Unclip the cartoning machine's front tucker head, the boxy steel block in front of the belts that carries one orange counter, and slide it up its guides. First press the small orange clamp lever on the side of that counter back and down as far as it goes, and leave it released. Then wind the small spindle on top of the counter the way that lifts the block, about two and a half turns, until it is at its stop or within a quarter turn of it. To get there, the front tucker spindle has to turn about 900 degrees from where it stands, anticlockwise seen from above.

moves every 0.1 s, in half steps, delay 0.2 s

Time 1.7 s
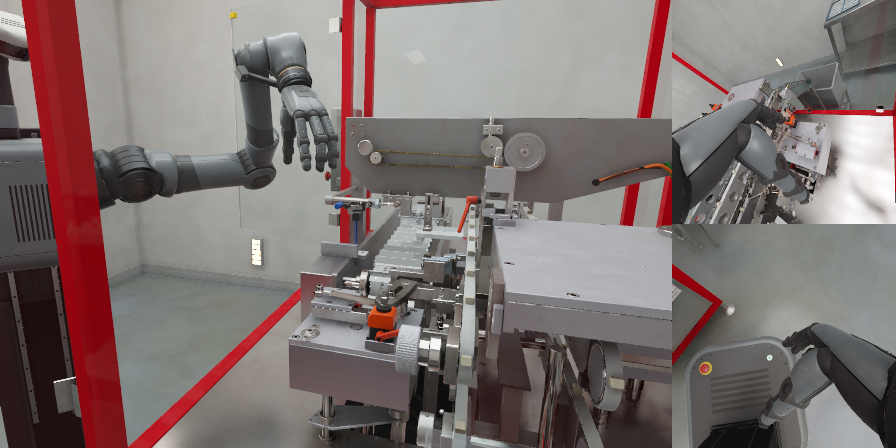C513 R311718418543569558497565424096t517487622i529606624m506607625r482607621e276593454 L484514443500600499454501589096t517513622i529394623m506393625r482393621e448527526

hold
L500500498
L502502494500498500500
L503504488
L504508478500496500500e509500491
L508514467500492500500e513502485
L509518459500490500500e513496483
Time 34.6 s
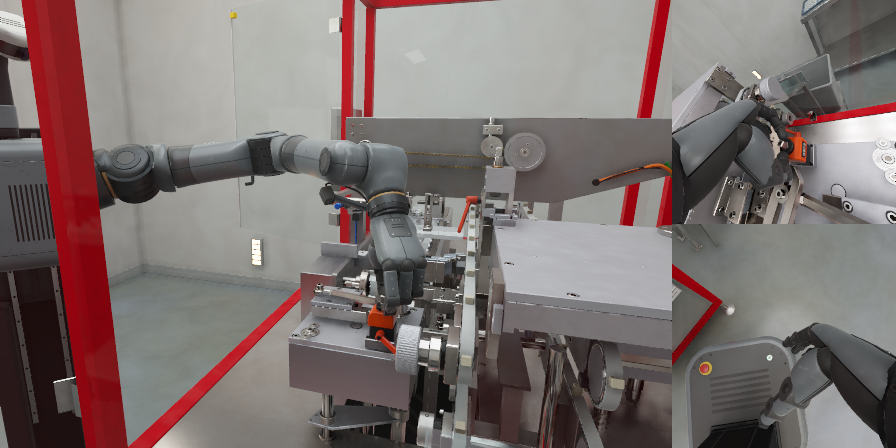C513 R311718418543569558497565424096t517487622i529606624m506607625r482607621e276593454 L520564394500600501470500595007t514470607i525439609m506456568r487460561e464514492

L496502502498410498500t506480490i498519488m500500497r500499498
L496502502500406498500m500499498r500499498e510514471
L496502500500404500500t507480490
L496502500500404500500r500499499
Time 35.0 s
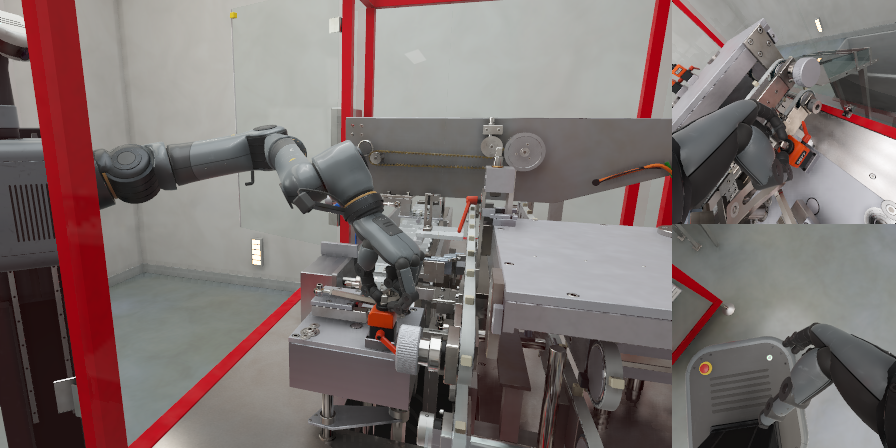C513 R311718418543569558497565424096t517487622i529606624m506607625r482607621e276593454 L520563395500600500419500559006t514470607i525438609m506456565r487459558e463513494

L496502498500406500500
L496502498502406500500
L496502496502404500500
L496502496502412500500
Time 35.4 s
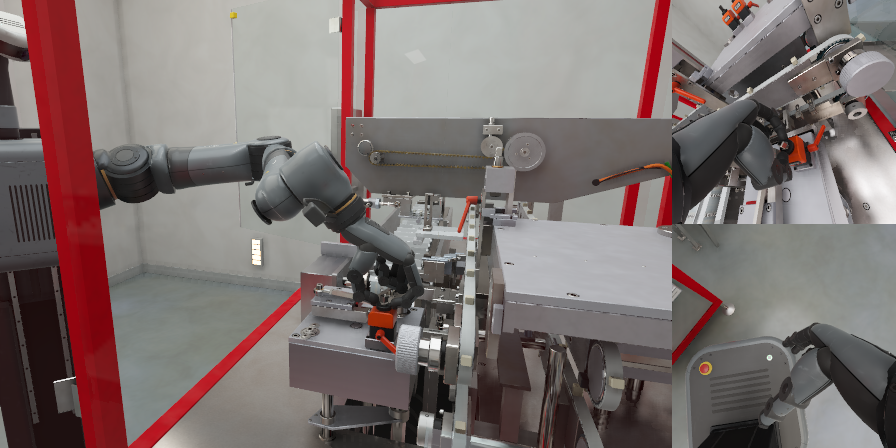C513 R311718418543569558497565424096t517487622i529606624m506607625r482607621e276593454 L519563396500600499400500493007t514470608i525439609m506455564r486457556e466519483

L496502496502448500500
L498504496500482500500
hold
hold
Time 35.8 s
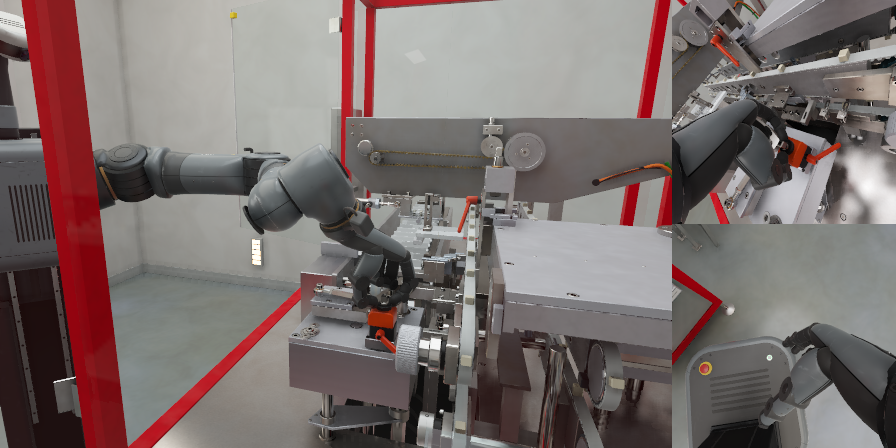C513 R311718418543569558497565424096t517487622i529606624m506607625r482607621e276593454 L518563396501600500420500440007t514470608i525439609m506455564r486457556e466525467

L500502496502500502500
L500502496502498502500t506485494i499514492
L500502496500492500500t502496498i500505498
L500500496500488500500t500501500i500499500
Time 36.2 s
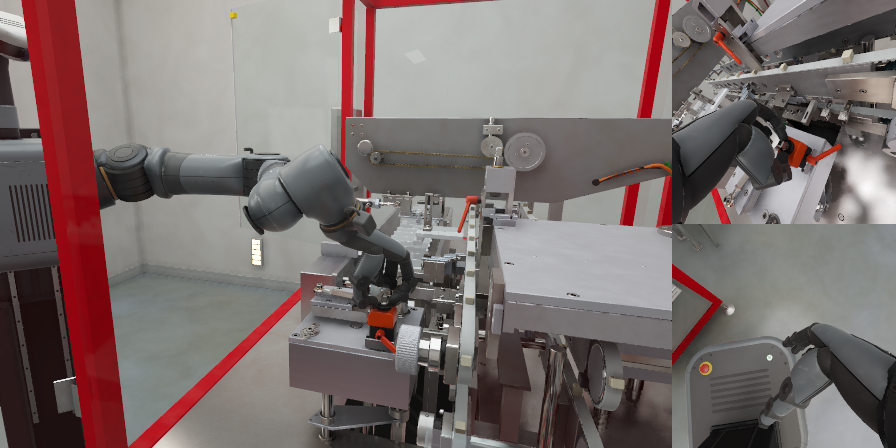C513 R311718418543569558497565424096t517487622i529606624m506607625r482607621e276593454 L518563396501600500421500439007t514470608i525439609m506455564r486457556e466525466

L500500496500498502500t500502500i500498500e500492496
L500502496502520502500t500503500i500497500
L502502500500554502500t500503501i500498500
L502500504500584502500t501504500i500495500m500501502r500501502
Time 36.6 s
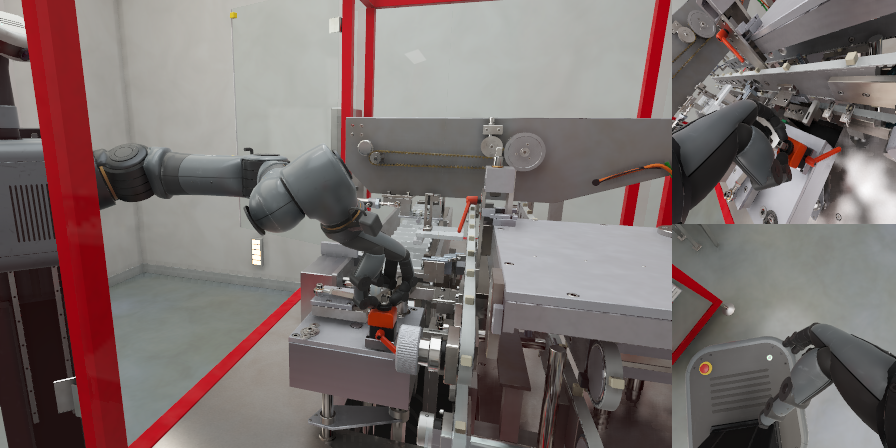C513 R311718418543569558497565424096t517487622i529606624m506607625r482607621e276593454 L518563395500600499423500436008t513471607i525437610m506455564r486457556e466525465

L504498506500596500500t503503500m500500506r500501505
L504498502500600500500m500500506r500500506
L504498498498600502500i500500499m500500506r500501505
L504500498498600502500t501500500m500500505r500501505
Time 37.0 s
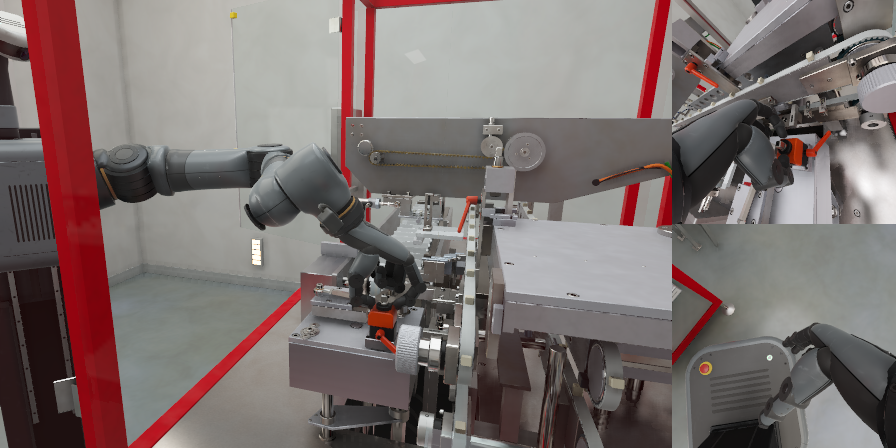C513 R311718418543569558497565424096t517487622i529606624m506607625r482607621e276593454 L519564395500600500401500484014t514475608i526433610m506456566r487458558e467521479

L504498498498600502500m500501505r500501504
L504498500498598502500r500501503
L504498500498594500500t501500500
L504498496498590500500r500500501e501494492
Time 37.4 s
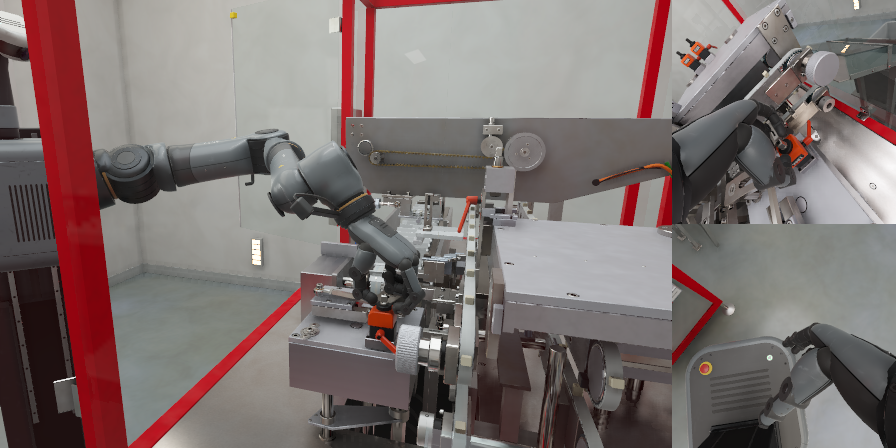C513 R311718418543569558497565424096t517487622i529606624m506607625r482607621e276593454 L519564395500600501416499554015t516475608i526432609m506456573r487459565e464514493

L504498496498586502500
L502498494498588502500
L500500496498568500500
L500500498498532500500
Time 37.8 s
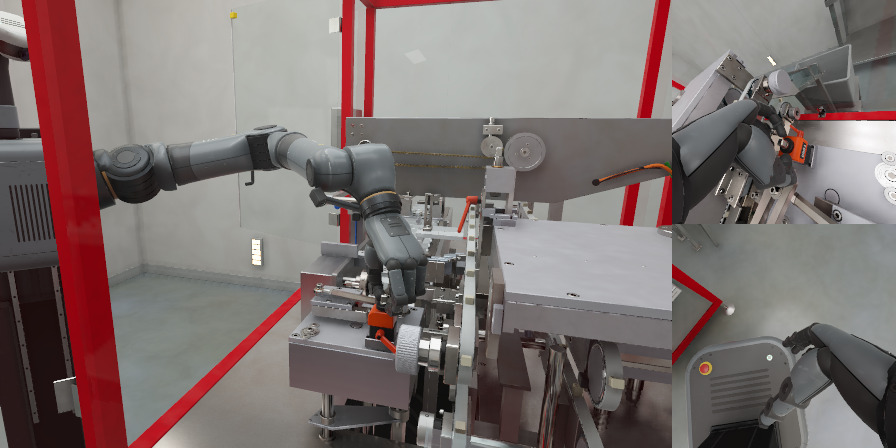C513 R311718418543569558497565424096t517487622i529606624m506607625r482607621e276593454 L520563395500600500467500595014t517475608i526433609m506456575r487460566e464513492

hold
hold
L498498500
hold
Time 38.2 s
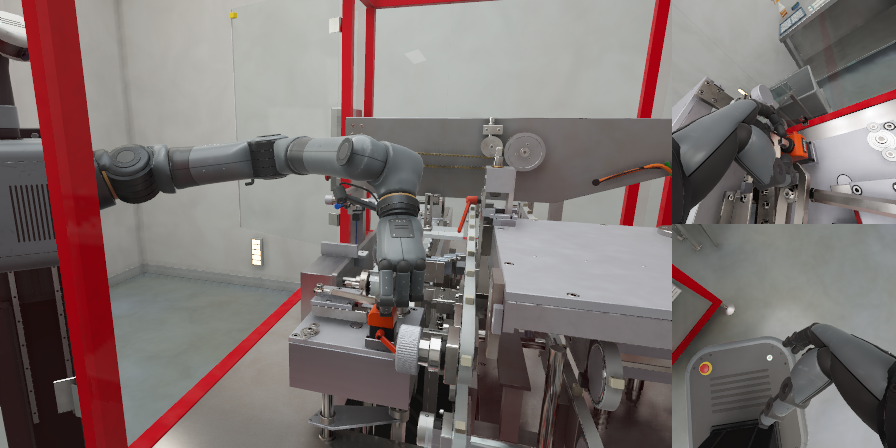C513 R311718418543569558497565424096t517487622i529606624m506607625r482607621e276593454 L520564394500600499498501600014t517475608i526433609m506456575r487460567e465517487

Lt500497500i500503500
Lt500495500i500504500
Li500504500
Li500504500
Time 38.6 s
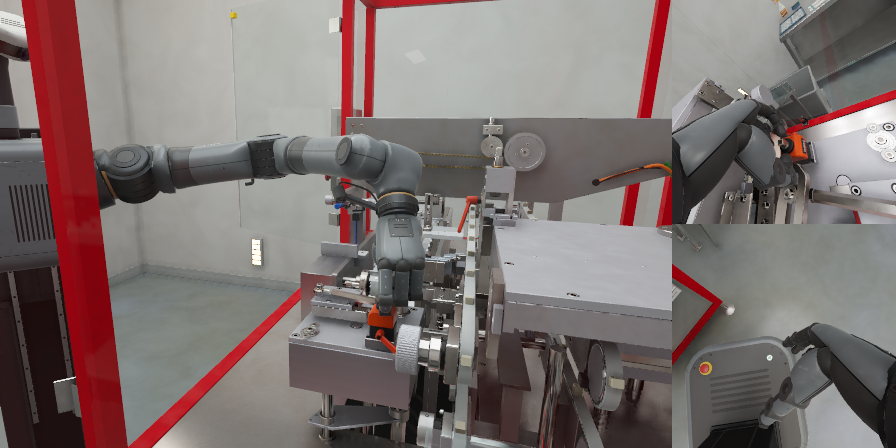C513 R311718418543569558497565424096t517487622i529606624m506607625r482607621e276593454 L520564394500600499497501600014t517475608i526433609m506456575r487460567e465517487

Lt500502500i500500501
Lt501494497i500507496m500500499r500500499
Lt502486494i499514492m500500497r500500497
Lt503481491i499518489
L500500500500498500500m500500497r500500497
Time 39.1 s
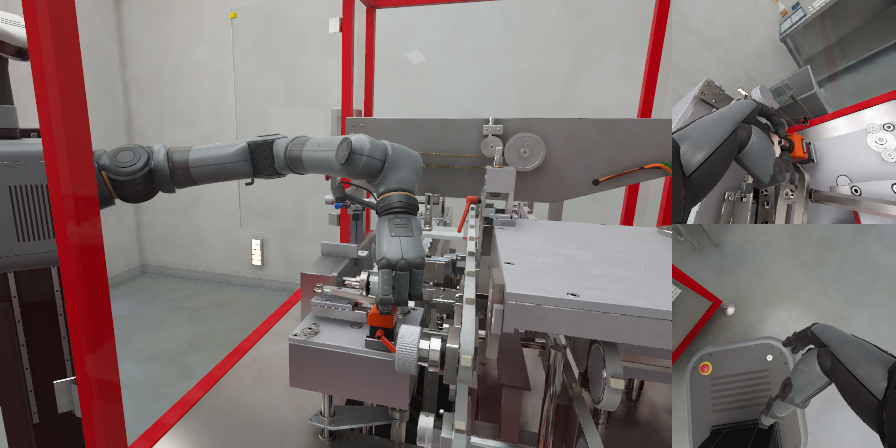C513 R311718418543569558497565424096t517487622i529606624m506607625r482607621e276593454 L520563394500600499497501600007t517471607i525437608m506456574r487459566e465517487

L500500500502488500500t503481491i499519489m500500497r500500497
L500500502502472500500m500500497
L500502504500446498500m500500497r500500497
L502502504500424498500t505481490m500500497r500500497
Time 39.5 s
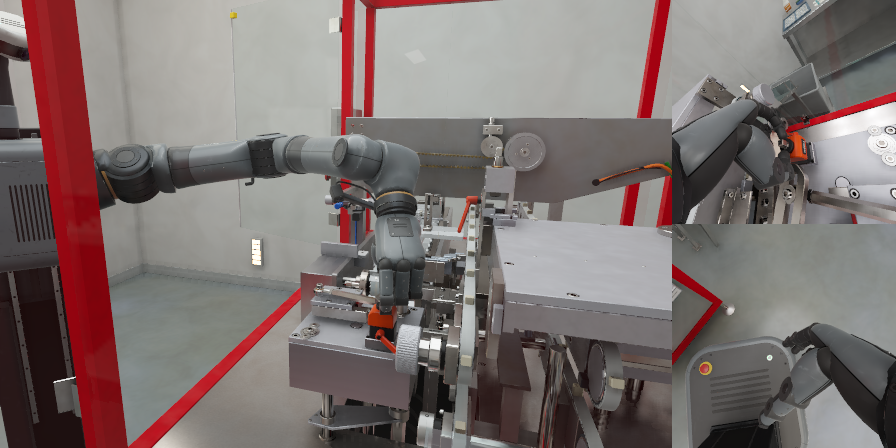C513 R311718418543569558497565424096t517487622i529606624m506607625r482607621e276593454 L520563394500600500491500600007t516470607i525438609m506456570r487459562e465516488

L500502504500414500500
L500502504498412500500m500500497r500499497
L498502502498408500500
L496502502500404500500
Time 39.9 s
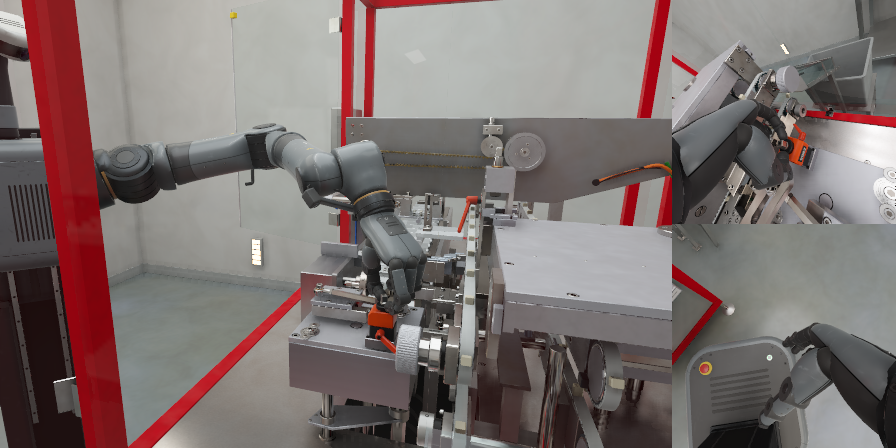C513 R311718418543569558497565424096t517487622i529606624m506607625r482607621e276593454 L520563395500600501441499581006t515470608i525438609m506456567r487459559e463512494

L496502500500404498500m500499498r500499499
L496502500500404498500
L496504500500404500500
L496504498500404500500e512536417
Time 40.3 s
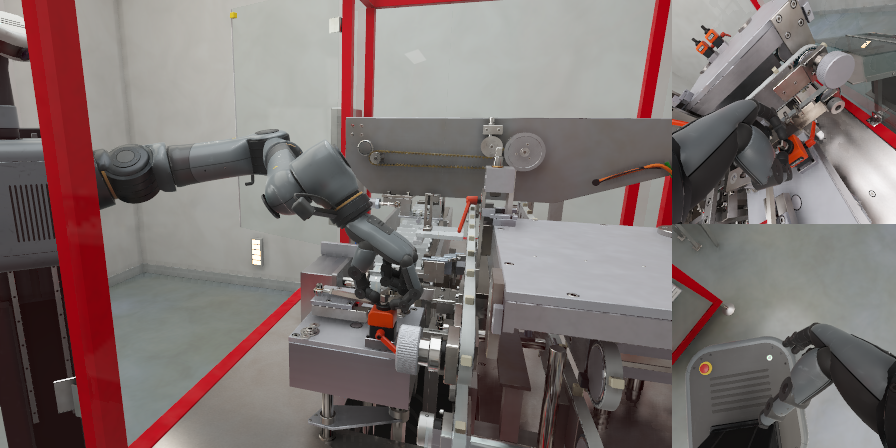C513 R311718418543569558497565424096t517487622i529606624m506607625r482607621e276593454 L519563396500600500403501524006t514470607i525438609m506456564r487458557e464515490

L496504498500404500500
L496504496502404500500
L496504496502430502500t509481490r500499500
hold
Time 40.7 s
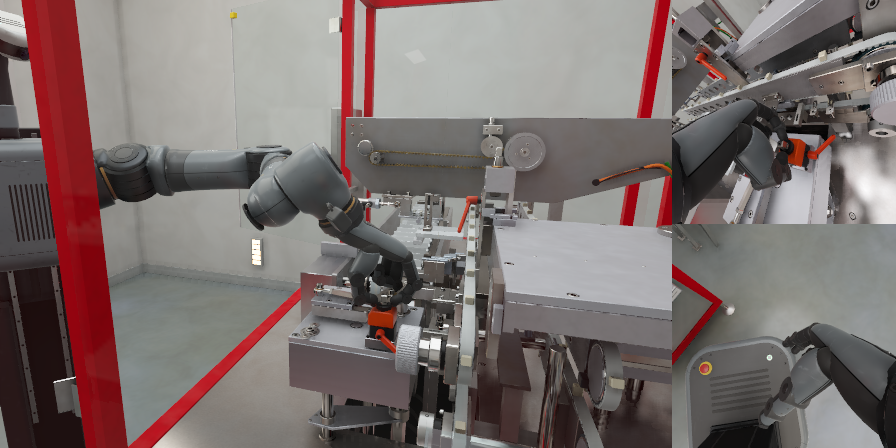C513 R311718418543569558497565424096t517487622i529606624m506607625r482607621e276593454 L518563396501600499411500455006t513470607i525439609m506455564r486458557e467522475

L500504498500494502500
L500504498
hold
L500504496t508482491i499517490
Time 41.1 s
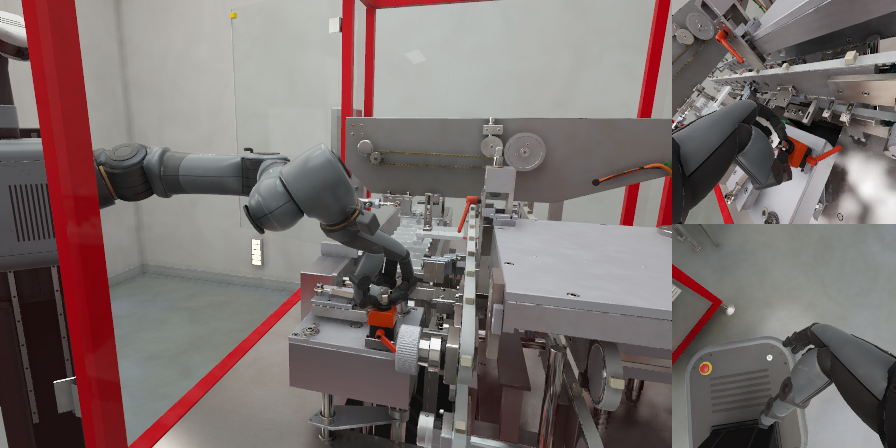C513 R311718418543569558497565424096t517487622i529606624m506607625r482607621e276593454 L518563396501600500423500437007t514470608i525438609m506455564r486457557e466525465

L500504496500494500500t503491496i499508496
L500502496500486500500t500501500i500501500
L500502496502494502500i500499500
L500502496502508502500t500502500i500498500
L502502498500540502500t500503500i500497500e505484540
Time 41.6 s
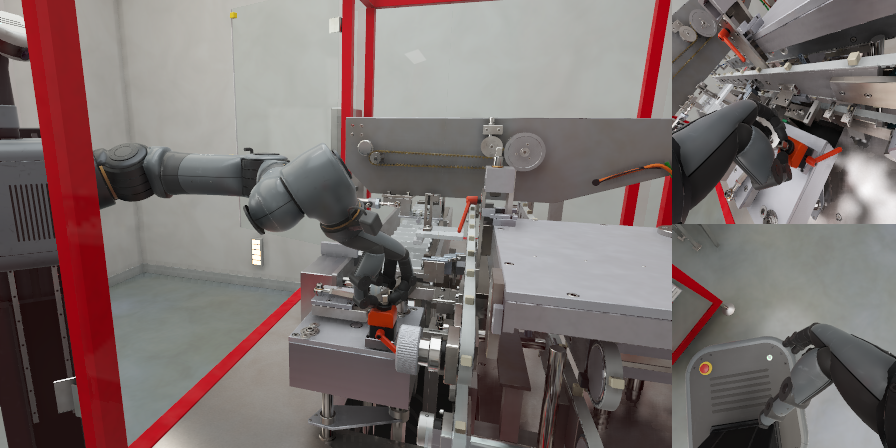C513 R311718418543569558497565424096t517487622i529606624m506607625r482607621e276593454 L518563396501600499426500433007t513470608i525439609m506455564r486457557e466525464

L502502500498576502500t500505501i500496500
L502500504498594502500t500504500i500496500
L502498504500600500500t501502500m500500502r500501501
L504498502500602500500t502501500m500501504r500502504
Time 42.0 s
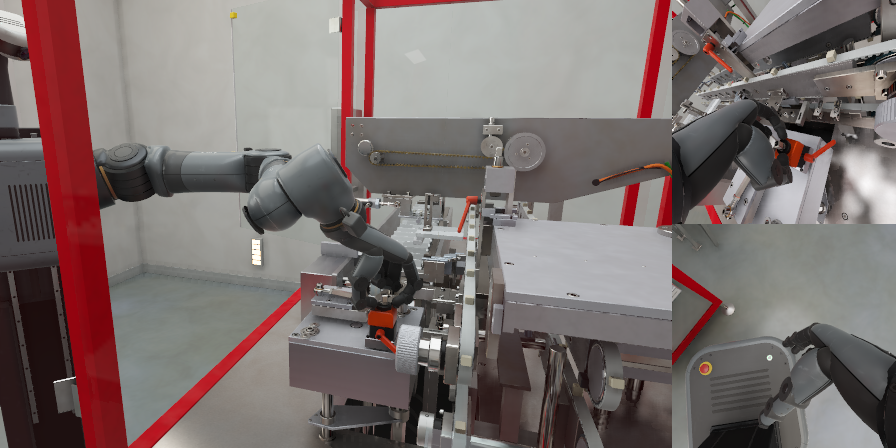C513 R311718418543569558497565424096t517487622i529606624m506607625r482607621e276593454 L518564395500600500410500457012t513473608i526435609m506455564r486457557e467523471

L504498498498602502500t503500500m500501507r500502506
L504498498498600502500m500501507r500502506
L504498498498600502500m500500506r500501505
L506498498498598502500t501500500m500500504r500501504
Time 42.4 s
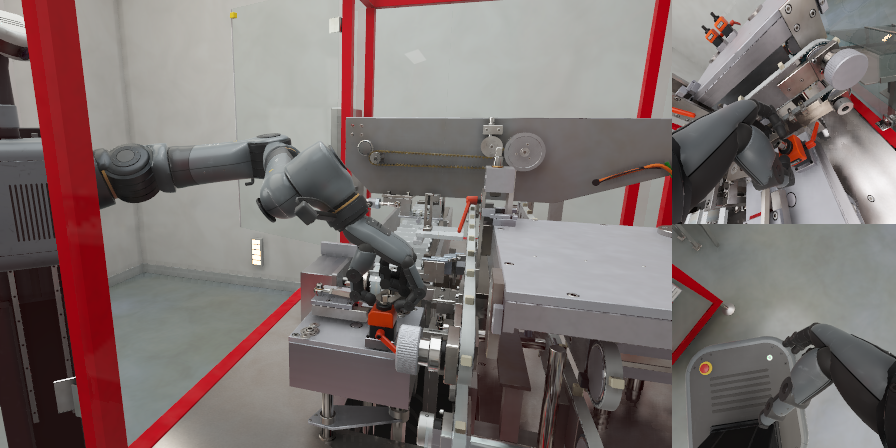C513 R311718418543569558497565424096t517487622i529606624m506607625r482607621e276593454 L519564395500600501404500529015t515475608i526432609m506456567r487459560e465516489

L506498498498592500500r500500503
L504498498498588500500e505500484
L502500496498588502500m500500501
L500498494498580502500
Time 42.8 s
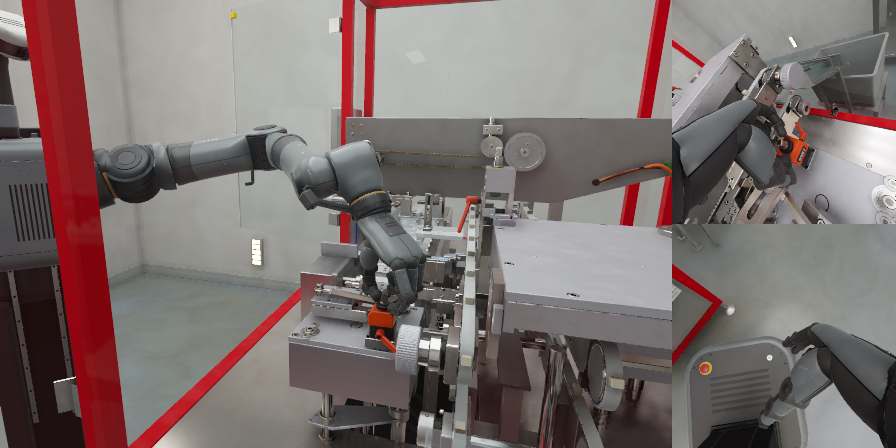C513 R311718418543569558497565424096t517487622i529606624m506607625r482607621e276593454 L520563395500600501447499585015t517475608i526432609m506456574r487460566e463513494

L500500496498548500500
L500500500500518500500
hold
hold
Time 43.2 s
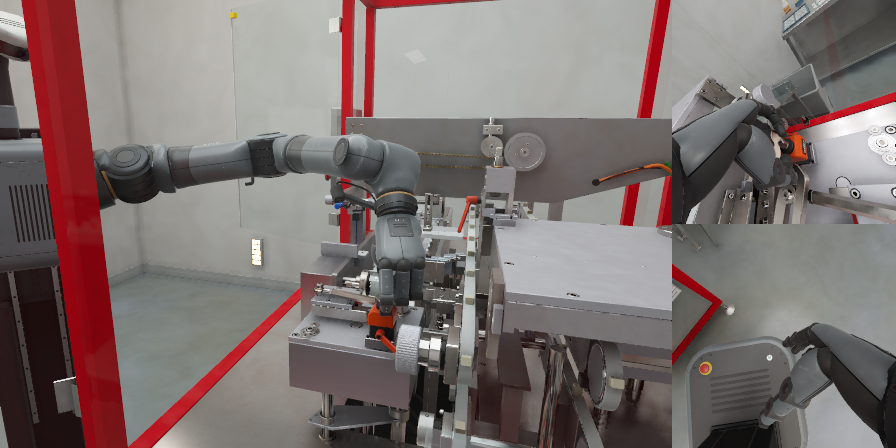C513 R311718418543569558497565424096t517487622i529606624m506607625r482607621e276593454 L520563394500600499496501600015t517475608i526432609m506456575r487460566e465516487

hold
Lt500499500
Lt500495500i499505500
hold
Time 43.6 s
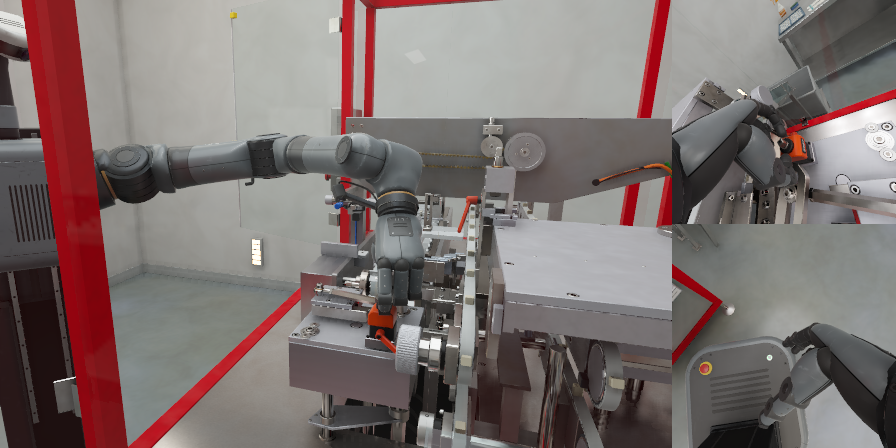C513 R311718418543569558497565424096t517487622i529606624m506607625r482607621e276593454 L520563394500600500498500600015t517475608i526432609m506456575r487460566e465516487

Li499505500
Li500501500
Lt501499499i500504498
L500500500t502491496i499511494m500500497r500500498
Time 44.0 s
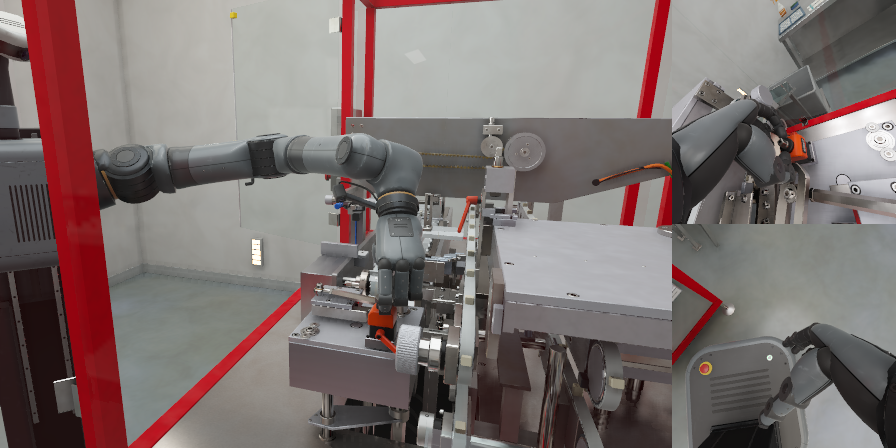C513 R311718418543569558497565424096t517487622i529606624m506607625r482607621e276593454 L520563394500600500498500600009t517471608i525436609m506456575r487460566e465516487

Lt503484492i499518490r500500497
Lt503482491i499518489m500500497
L500500502500492500500t503481491i499520489m500500497r500500497
L500500502500480500500t503480490m500500497r500500497
L500500502500458500500m500500497
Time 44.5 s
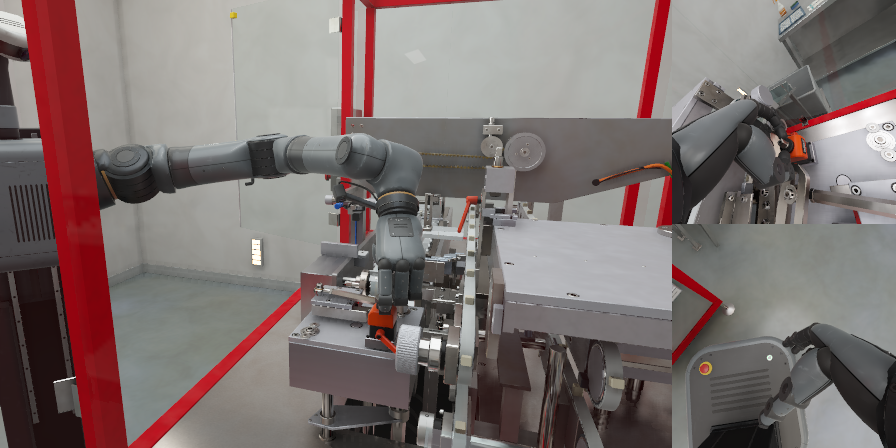C513 R311718418543569558497565424096t517487622i529606624m506607625r482607621e276593454 L520563394500600500497500600007t517470607i525438609m506456572r487460564e465516487

L502500504500434498500m500500497r500500497
L500502504500420498500
L500502504500414500500m500500497r500499497
L498502504500412500500
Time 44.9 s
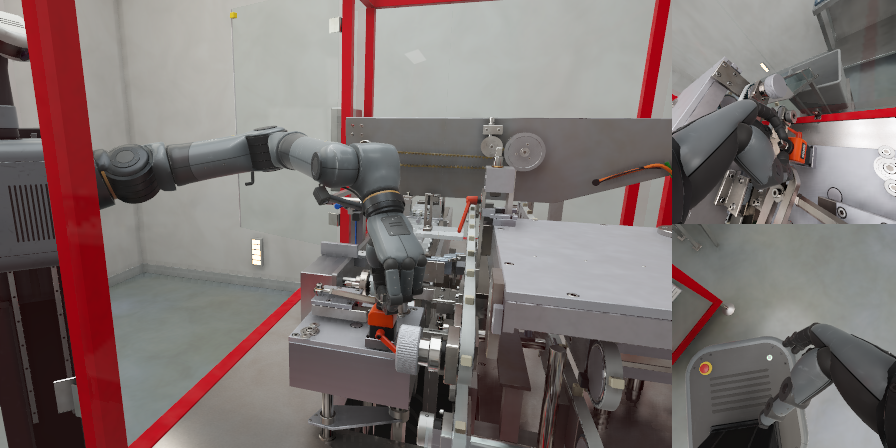C513 R311718418543569558497565424096t517487622i529606624m506607625r482607621e276593454 L520563395501600500461500592006t514470608i525438609m506456568r487460560e464513492

L498502504500408500500
L496502502498404498500t507481489i498519487m500499498r500499498
L496502500500402498500
L496502500500402500500
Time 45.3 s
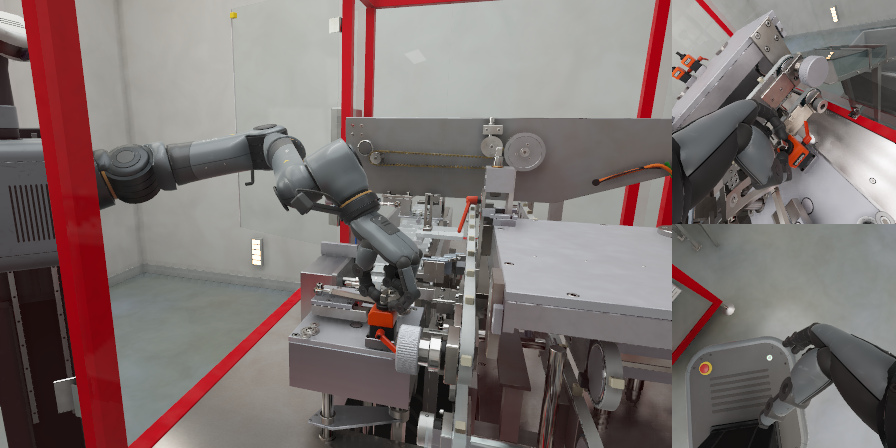C513 R311718418543569558497565424096t517487622i529606624m506607625r482607621e276593454 L519563395500600500413500549006t514470608i525438609m506456565r487459558e463512493

L496502498500402500500
L496502498500402500500e509534411
L496502498500404500500
L494502496502416500500
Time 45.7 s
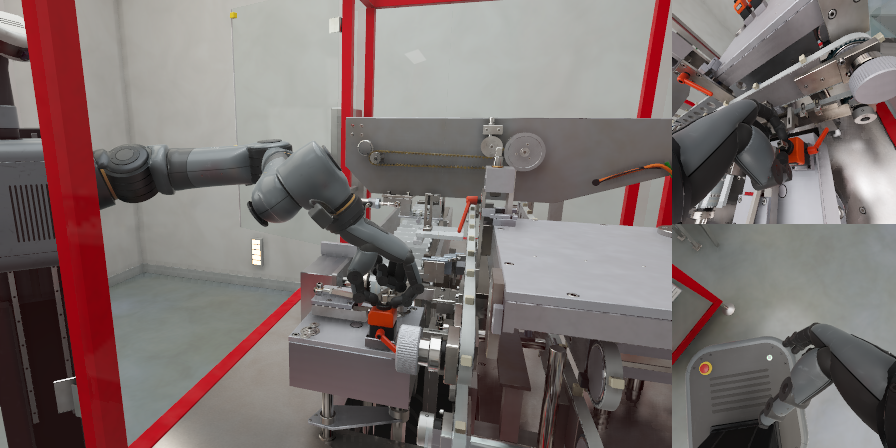C513 R311718418543569558497565424096t517487622i529606624m506607625r482607621e276593454 L519563396500600500402500480007t514470607i525439609m506455564r486458556e466520481

L496502496502450500500
hold
L498502498500498502500
hold
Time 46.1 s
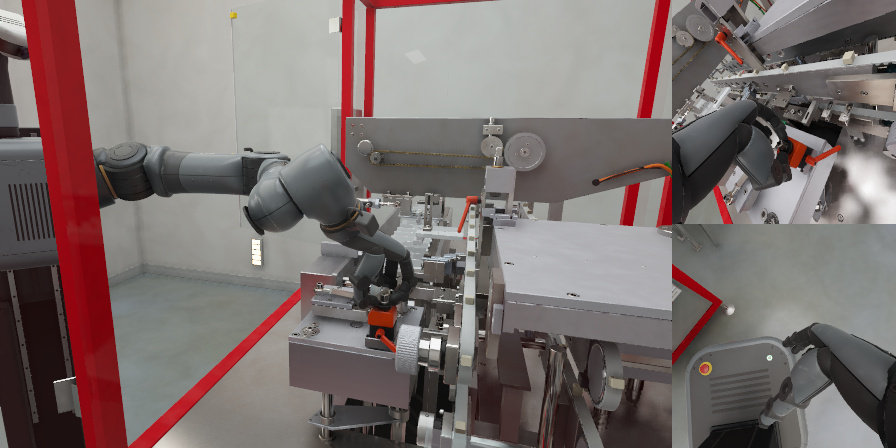C513 R311718418543569558497565424096t517487622i529606624m506607625r482607621e276592454 L518563396501600500423501437007t514470607i525438609m506455564r486458556e466525466

Lt508480490r500499500
L498502496500498500500t506486494i499513492
L498500496500490500500t502497499i500504499r500501500
L498500496500488502500t500501500i500499500r500501500
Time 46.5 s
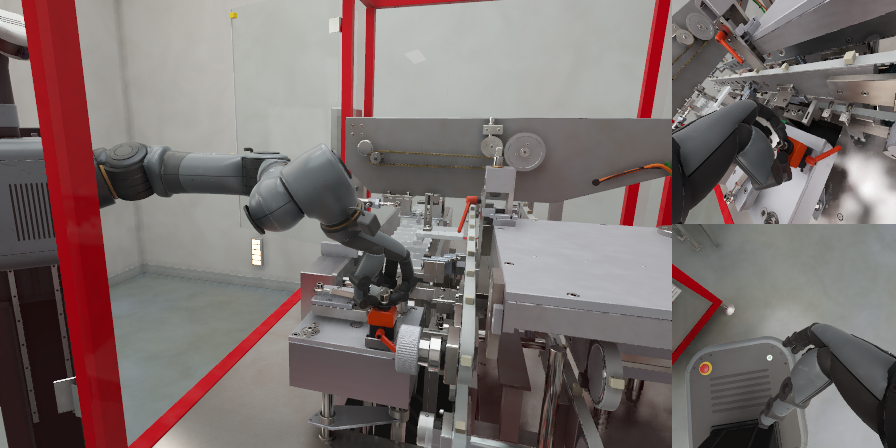C513 R311718418543569558497565424096t517487622i529606624m506607625r482607621e276592454 L518563396501600500423500436007t514470607i525438609m506455564r486457556e466525465

L500500496500500502500t500502500
L500500498500522500500t500503500i500498500
L502500502500558500500t500503500i500498499e504478560
L504500504500588502500t501504500i501495499m500501503r500501503
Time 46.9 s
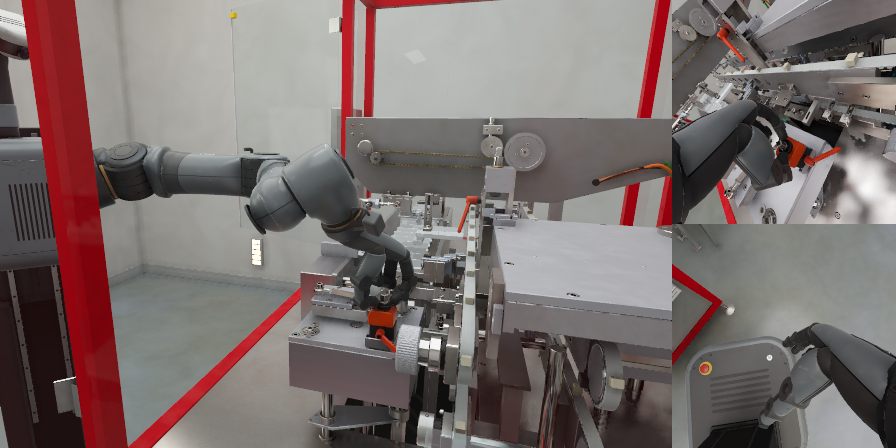C513 R311718418543569558497565424096t517487622i529606624m506607625r482607621e276592454 L518563395500600500424500435009t514471607i525436610m506455564r487458556e466525464

L502498504500600502500t502503500m500500506r500501505
L502498502500600500500i500497500m500500506r500502506
L504500500498600500500t502500500m500500506r500501506
L504500498498602502500i500501500m500500505r500500505
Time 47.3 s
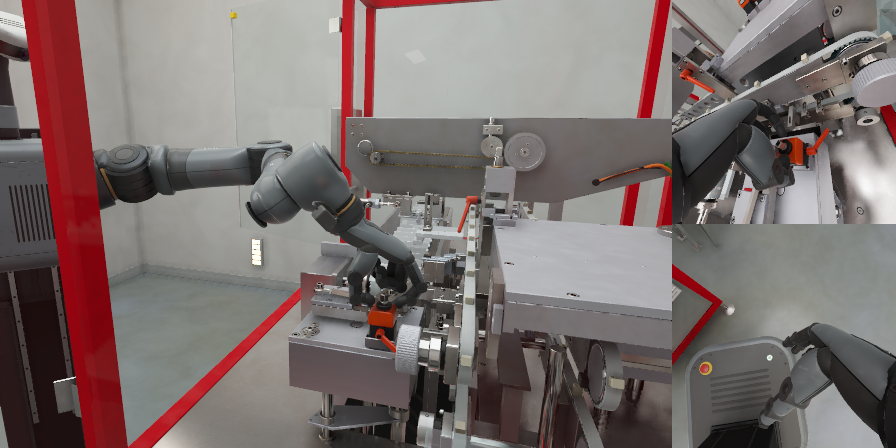C513 R311718418543569558497565424096t517487622i529606624m506607625r482607621e276593454 L519563395500600501400500492015t515475607i526432609m506456568r487459560e466520479

L504498498498602502500m500500504r500500504
L504498500498598502500m500500503
L506498500498594500500
L506498498498590500500
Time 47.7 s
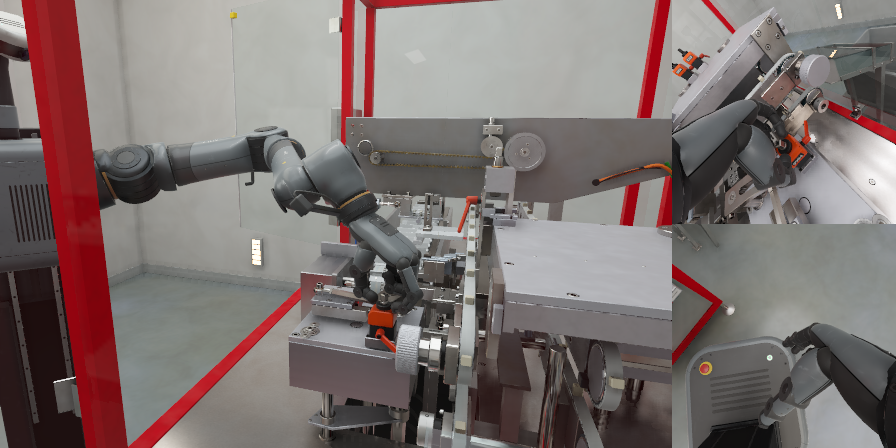C513 R311718418543569558497565424096t517487622i529606624m506607625r482607621e276593454 L519563395500600501421499562014t517475607i526432609m506456574r487460566e463513493

L504500496498588502500e508512475
L502498496500588502500
L500498496498566500500
L498500498498530500500
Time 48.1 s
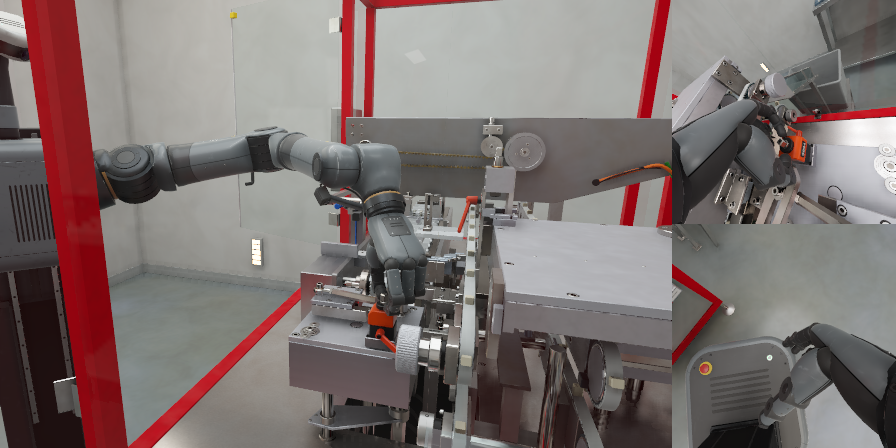C513 R311718418543569558497565424096t517487622i529606624m506607625r482607621e276593454 L520563395500600500476500597014t517475607i526432609m506456575r487460566e464513492

L500500500500508500500
hold
hold
hold
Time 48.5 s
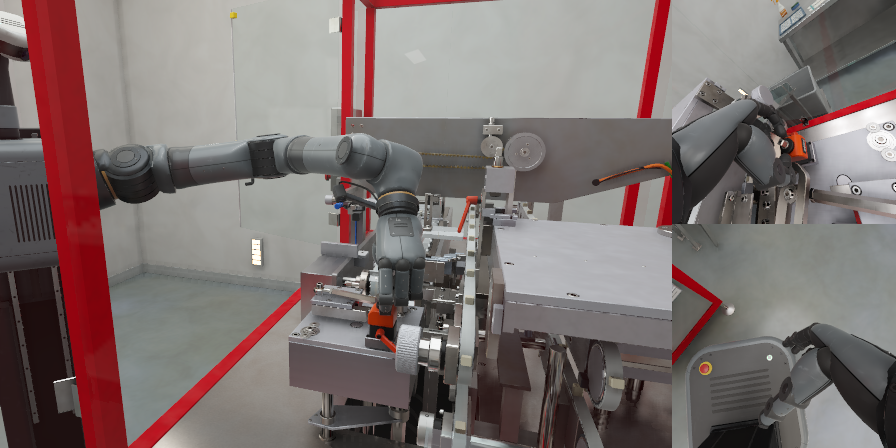C513 R311718418543569558497565424096t517487622i529606624m506607625r482607621e276593454 L520563394500600499498501600014t517475607i526432609m506456575r487460566e465517487

Lt501495500i500505500
hold
hold
Lt500501500i500502500
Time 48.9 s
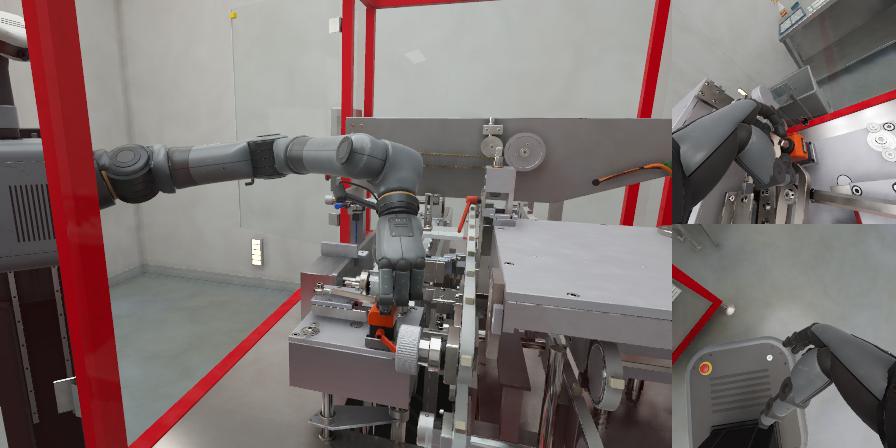C513 R311718418543569558497565424096t517487622i529606624m506607625r482607621e276593454 L520563394500600500498500600011t517473607i526435609m506456575r487460566e465517487

Lt501495498i500507497m500500498r500500499
Lt502487494i499514492m500500497r500500497
Lt503481491i499518489
Lm500500497r500500497
L498500502500492500500t503480491i499519489m500500497r500500497
L500500502500480500500m500500497r500500497
